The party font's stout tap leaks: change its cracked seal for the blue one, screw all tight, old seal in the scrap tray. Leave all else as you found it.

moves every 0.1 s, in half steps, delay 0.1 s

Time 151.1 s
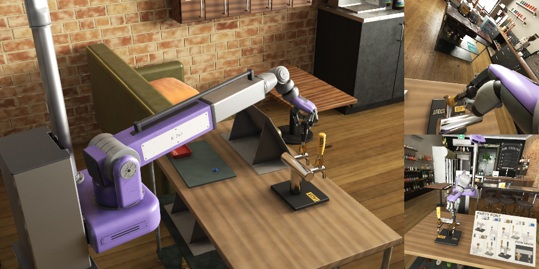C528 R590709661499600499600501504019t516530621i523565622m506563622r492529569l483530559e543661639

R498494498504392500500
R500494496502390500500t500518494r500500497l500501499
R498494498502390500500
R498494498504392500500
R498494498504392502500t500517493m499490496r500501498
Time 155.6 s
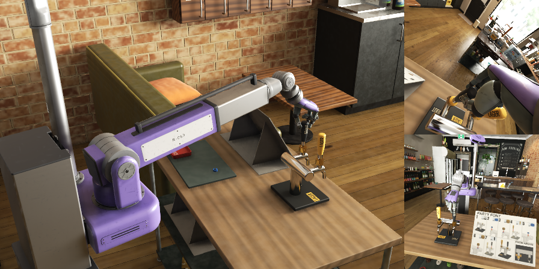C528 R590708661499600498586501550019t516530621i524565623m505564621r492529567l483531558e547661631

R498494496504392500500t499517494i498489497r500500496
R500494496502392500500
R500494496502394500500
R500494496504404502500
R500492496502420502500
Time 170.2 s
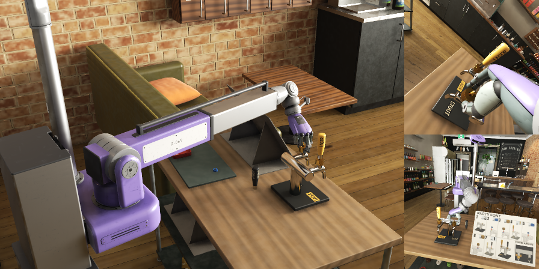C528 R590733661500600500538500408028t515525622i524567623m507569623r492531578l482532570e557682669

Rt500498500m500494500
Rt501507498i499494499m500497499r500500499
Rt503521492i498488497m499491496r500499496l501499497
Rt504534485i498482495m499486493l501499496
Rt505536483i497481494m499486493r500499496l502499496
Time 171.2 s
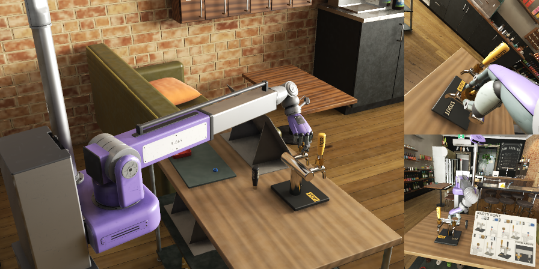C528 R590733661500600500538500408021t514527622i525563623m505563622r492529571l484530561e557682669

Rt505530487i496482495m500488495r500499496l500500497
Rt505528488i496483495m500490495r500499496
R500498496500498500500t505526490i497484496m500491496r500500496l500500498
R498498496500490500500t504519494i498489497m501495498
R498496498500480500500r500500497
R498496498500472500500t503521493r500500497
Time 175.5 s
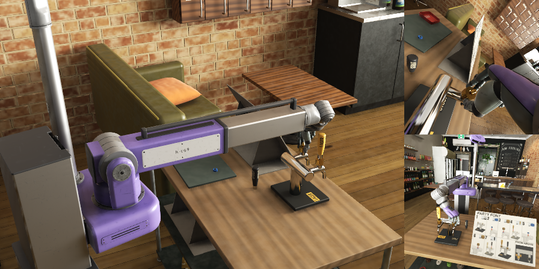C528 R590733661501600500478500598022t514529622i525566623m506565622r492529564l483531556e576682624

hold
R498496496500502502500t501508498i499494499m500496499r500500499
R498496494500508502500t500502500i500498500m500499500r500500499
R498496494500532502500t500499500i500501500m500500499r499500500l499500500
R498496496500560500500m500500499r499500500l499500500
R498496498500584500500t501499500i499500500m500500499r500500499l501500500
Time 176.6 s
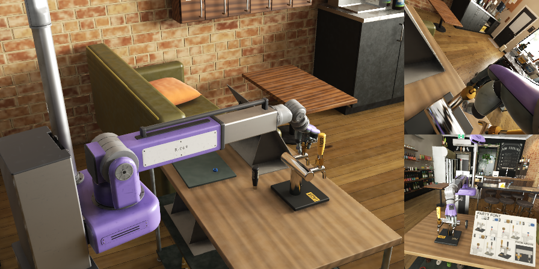C528 R590733661498600500582502557035t514523622i524573623m506573622r492529568l482531559e549682629

R498496500498608496500t501500500l501500507
R498496500498610496500i500499500m501499500r500502506l500501509
R498496500498610498500i500499500r500501503l500500505
R500498500498610498500r500501503
R500498500496610498500l500501502
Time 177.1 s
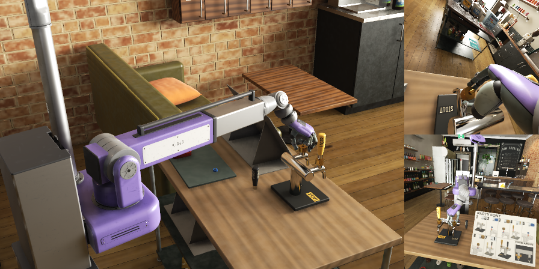C528 R590733661499600501593501463035t515523622i524573623m507572623r491531577l482531568e543682651

R500496498496608500500t500502500i500499500m500499500l500501503
R500496500498598500500t500505500i500495500m500496500l500501502
R500496498498580500500
R500496498498546500500t500501500i500495500m500496500
Rt501499500i500496500m500496500
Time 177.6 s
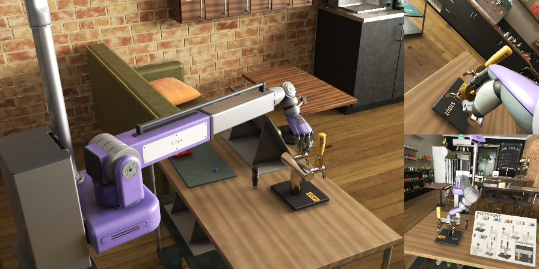C528 R590733661501600500543500410028t514525622i524568623m507568623r491531578l482532570e555682668

Rt501505499i500499500m500499500
R498498498500494502500t502512497i499497499m499498499r500499497l501500498
R498498498500470502500t502520494i499493498m499494497r500499496l501499496
R500498496500442500500t502522493i499491498m499492497r500499496l502499496
R500498496500416498500t502520493r500499496l502499496
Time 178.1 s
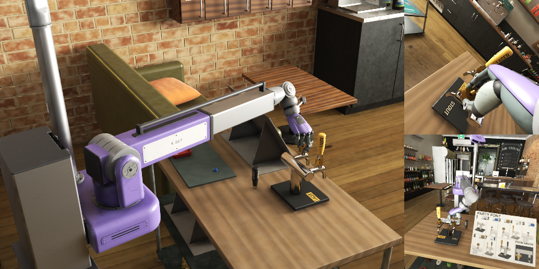C528 R590733661499600500560500420023t515528622i524566623m506565622r492530575l483531566e551682664

R500496496500400500500t502520493i499489498m500493498r500499496l502500496
R500496496502392500500t501520493r500499496l501499496
R500496496502390500500i498489497r500499496l501499496
R498496496502390498500r500499496l500500497
R500496494502392498500r500499496
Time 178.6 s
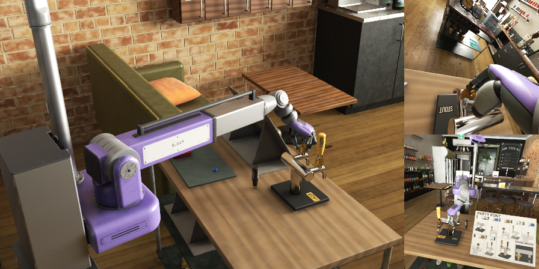C528 R590733661499600499600501503022t516528622i524566623m506565622r492529570l484530560e543682642

R500496494504390498500r500499496l500501499
R500496494504390500500t499519493r500500496l500501498
R500496494502390500500
R500494496502390500500
R500494496504390502500t499518494i498487497m500491497r500500497
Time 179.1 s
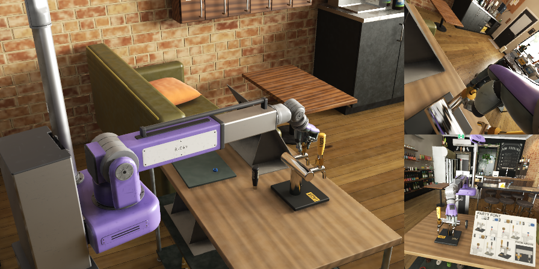C528 R590733661500600498553501585022t516529621i524567623m506566622r492528566l483531557e556681624

R500494496504392502500
R500494496502402502500
R500494496502420502500
R500494496502452502500
hold
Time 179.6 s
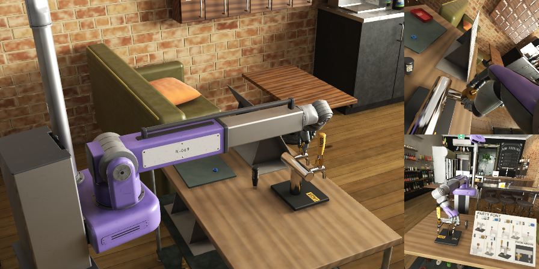C528 R590733661500600500480500598022t515529622i523567623m505566622r492528565l483531556e576682624

hold
hold
R500496498t500509497i499494499m500495498r500500499
R500498498500506500500t501500500i500499500m500499500r500500501
R500498498500532500500t500499500i500501500m500501500r499500500
R498498496500560500500m500501500r500500499
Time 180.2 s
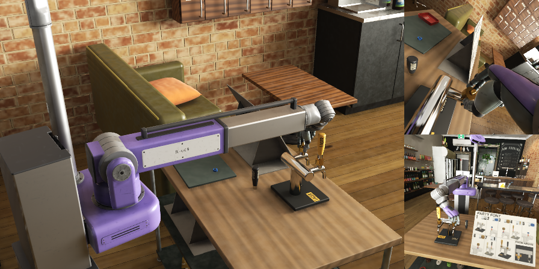C528 R590733661500600500480500598024t515528622i524568623m505567623r492528565l483531556e576682624

R498498496500586500500t500500499i500501500m500501500r500500499
R498498498498600500500t500499500m500501500
R498498500500608498500t500495500i500504500m500504500r500500501
R498498498500608496500m500504500r500501505l500500502
R498496500500610498500m501503500r500501505l499500509
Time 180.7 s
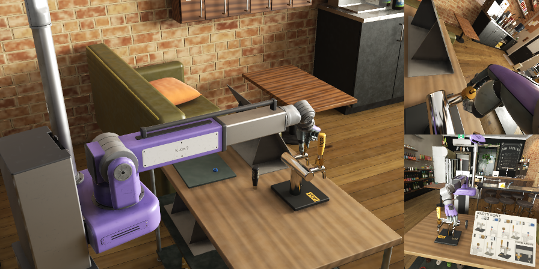C528 R590733661499600499553501585029t515526622i524570623m505570623r492528565l483531557e557682624

R498496500500608498500i500500499r499502508l499500507
R498496500498610498500i500499500r499501504l500500505
R498498500498610498500r500501503l500501502
R500498500498610496500r500501503l500501502
R500498500496610498500r500501503l500501502
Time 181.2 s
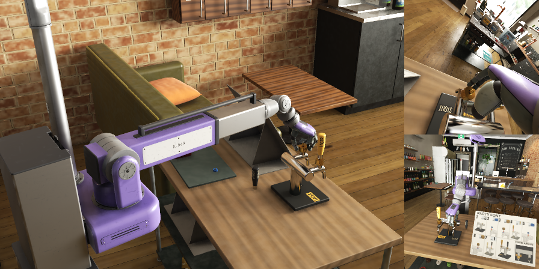C528 R590733661499600501600501492035t515523622i524572623m506573623r492530574l482531565e542682646

R500496500496610500500r500501503l500501505
R500496500498606500500t500501501i500496500m500498500l500501505
R500498500498596500500t500504501i500493500m500495500
R500498498496580500500i500493500m500495500
R498496498496546500500t500506500m500495500l500500501
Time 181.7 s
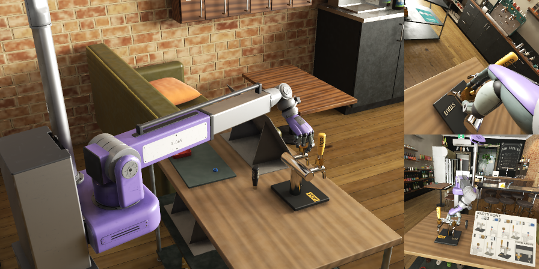C528 R590733661500600501554501416029t515525622i524567623m506569623r492531578l482533570e554682667

Rt501504498i500497499m500499499
R498498496500502502500t502511496i499494498m500497498r500499497l501499498
R500498496500494502500t502517494i498490498m500494497r500499496l501499496
R500498498500470500500t502518494i498490498m500493498r500499496l502499496
R500496498500442500500t502520493i498489497m499493498r500499496l502499496
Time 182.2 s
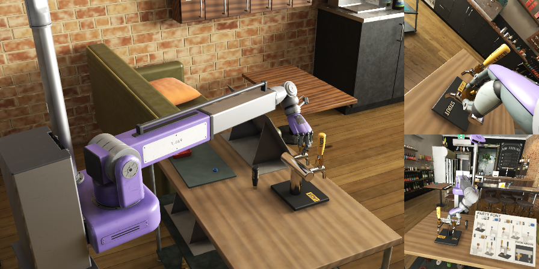C528 R590733661500600500546500411023t515527622i524564623m506565621r492531576l483531567e554682667

R498496496502416500500r500499496l501499496
R500496496502400500500r500499496l501499496
R498496496500390500500t501520493r500499496l501499496
R498496496502390498500i499488497r500499496l501500497
R498496496502392498500r500499496l500500498
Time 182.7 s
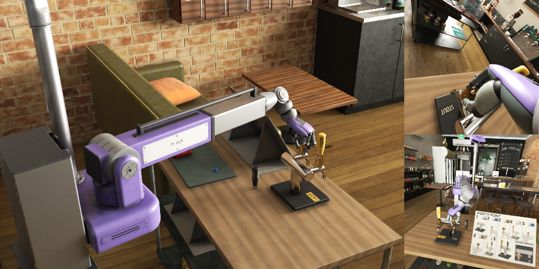C528 R590733661499600499597501474022t516528621i524565623m505565622r492529570l484530561e542682647

R498496496502392500500t500518494r500499496l500500498
R500496496502392500500
R500494496504392500500i497487497r500500496l500501499
R500494494504390500500
R500494496502390500500
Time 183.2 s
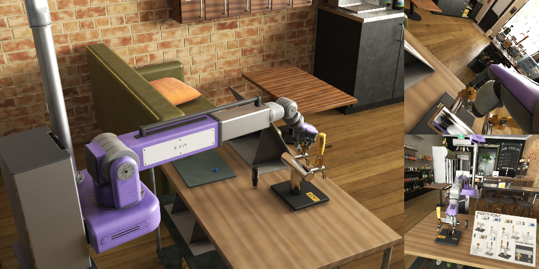C528 R590733661500600499575501566022t514529621i524565623m505565622r492528566l483530557e552681626

R500494496502390502500
R500494496502392502500m501492496r499501498l501500500
R500494496502404502500
R500492496502420502500
R500492496502452502500
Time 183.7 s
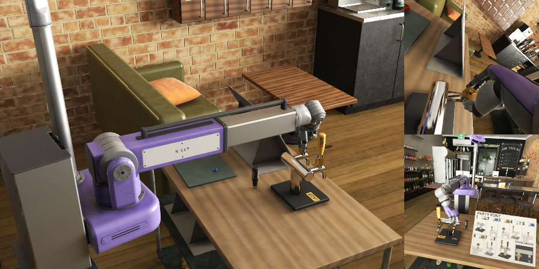C528 R590733661501600499493501600022t514529621i524565623m506566622r492529565l483531557e574681624

hold
R500492496500496502500
hold
hold
R500496496500502500500t501508498i499493499m500495499r500500499l500500501
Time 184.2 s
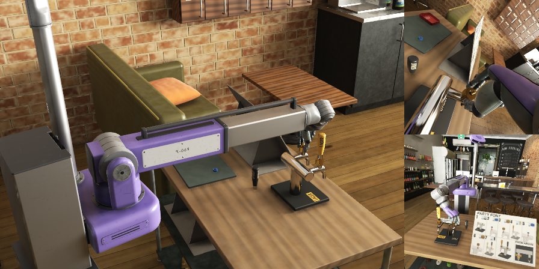C528 R590732661500600500478500598022t514529621i524565623m506566622r492529565l483531557e577682624

R500496496500508500500t499500500i500499500m500501500r501500500l501500500
R500496496500532500500t500499500i500501500r499500500l501500500
R500498496500560500500r499500500l501500500
R500498498500584500500t501499500i499501500m500500499l499500500
R500498498500600500500t500499500m500501500l500500501
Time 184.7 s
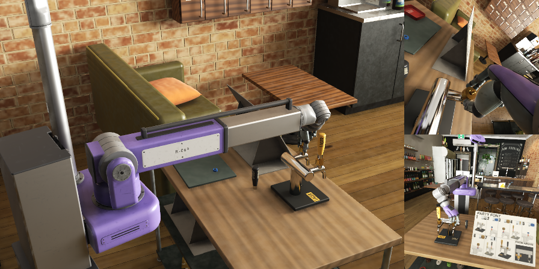C528 R590732661500600500509500600026t513528621i525568624m506569622r492529565l483531556e566682622

R498498498500608500500t500496500i499503499m500504500l501500500
R498498498500610498500i500503499r500500499l501500500
R498498498500608498500i500503499m500501500
R498496500500608498500t501498500r500500503l500500502
R498496500498610498500r500500505l500500505
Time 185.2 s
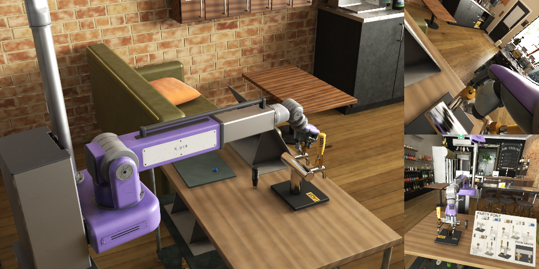C528 R590733660498600500587501549033t513524621i524572623m506572622r492529565l483531556e546682632

R498498500498608498500m500501500r500502509l500501510
R500498500498610498500m500501501l500501506
R500498500496610498500m500501501r500502506
R500496500496610500500l500500504
R500496500498606500500t501501500m500499500r500501503l499501506
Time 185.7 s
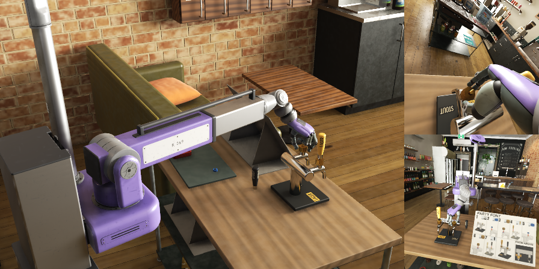C528 R590733661500600501589501454035t514523622i524573623m506572623r492531576l483531565e545682656

R500496500498596500500t501504500i500497500m500495500
R500498498496580500500i500494500
R500498498496548502500t500504500i500494500m500495500
Rt500499500i500497500m500496500
R498498496500502502500i500497500
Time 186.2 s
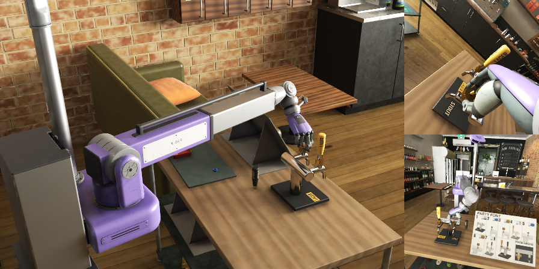C528 R590732661500600500542500409027t514525622i524567623m506567623r492532578l482532570e556682668

R498498496500494500500t501505499i499500500m500498499r500500499
R500498498500470500500t501511497i499498499m500496498r500499496l501499497
R500498498500442500500t501512497i499497499l502499496
R500496498500416500500t501512497i500496499m499495498r500499496
R500496496500398500500t500513497i500495499m499494498r500499496l502500496
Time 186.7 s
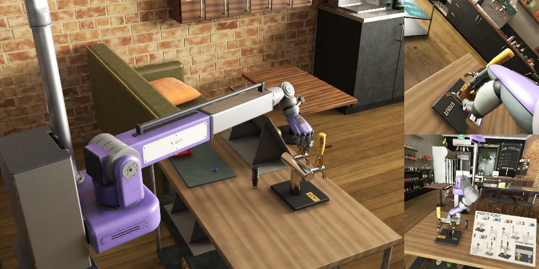C528 R590733661500600500566500425024t516527621i523566622m506565622r492531575l483531567e548682661

R498496496502392500500t500515496i499494499m500493498r500499496l501500496
R498496496502392500500t500516495i499493499m500492497r500499496l501499496
R500496496502390498500t500518494i499492498m500491496r500499496l501499496
R500496496502390498500t500517494i499491498r500499496l501500496
R498496496504392500500t500519494i499489498m500489496r500499496
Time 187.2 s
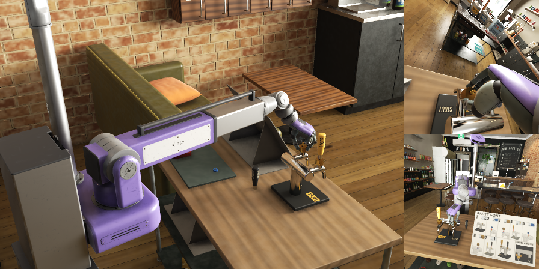C528 R590733661499600499599501513022t516528621i524566622m506564622r492529570l484530561e543681637

R500496496504392500500r500499496l500500498
R500496496504392500500t499518494m500488496r500500496l500500498
R500496496502392500500
R500494496502390502500
R498494496502390502500
